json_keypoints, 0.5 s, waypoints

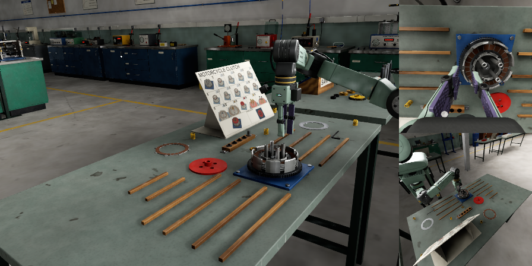R 415 414 125, -1 0 -100, -27 96 0, 27. Base. Camera -267 1243 468, 77 -56 -31, -60 -80 -4
{"arm": {"points": [415.3, 414.1, 245.1, 420.8, 391.0, 125.2, 408.3, 436.3, 125.1]}, "base": [0.0, 0.0, 0.000]}

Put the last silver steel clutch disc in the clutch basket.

{"arm": {"points": [499.9, 230.6, 219.5, 505.7, 206.1, 99.6, 492.4, 254.3, 99.5]}, "base": [0.0, 0.1, 0.000]}
